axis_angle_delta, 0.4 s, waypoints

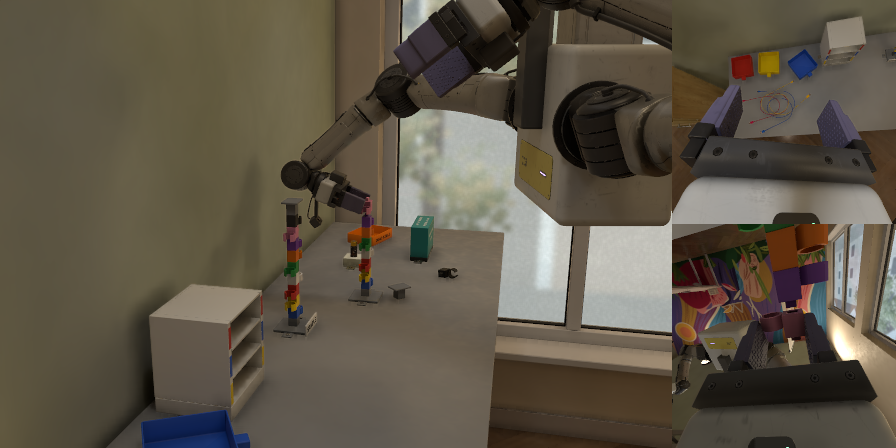R 374 -491 251, -91 23 -34, -24 -97 0, 47. L 325 388 607, 76 -16 -63, -40 -88 -26, 94. Base. Camera 419 1217 643, 1 -97 -25, -100 -1 0

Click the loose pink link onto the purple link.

right position: 0.1 0.0 -0.4; rotation: -0.28 -0.96 0.08 0.1; gripper: 3.9
base: 0.0 0.0 0.0
